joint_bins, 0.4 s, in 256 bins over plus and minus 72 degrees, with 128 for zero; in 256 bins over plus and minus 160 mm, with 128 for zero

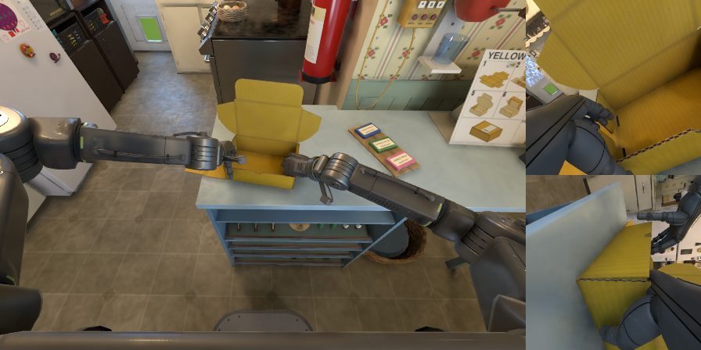R joints 47 45 -68 107 37 -38 -24, 563 -97 820, 61 -9 -79, 20 98 4, 10, tips 10 26 104, 18 48 104, 3 50 104, -10 51 102, -24 51 92. L joints 94 37 -117 110 36 -56 101, 559 97 856, 8 -13 -99, -100 -2 -7, 81, tips 12 8 104, 17 -86 105, 3 -86 105, -11 -86 102, -23 -84 88. Torso joints 684. Base. Head 0 52. Camera 145 2 1347, 60 0 -80, 0 -100 0

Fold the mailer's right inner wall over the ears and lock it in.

130 129 129 131 130 125 129 73 129 125 129 128 134 129 128 133 129 128 133 128 128 135 128 128 128 128 129 128 128 128 254 128 128 128 128 128 128 128 128 128 128 128 128 128 128 128 128 128 128 128 128 128
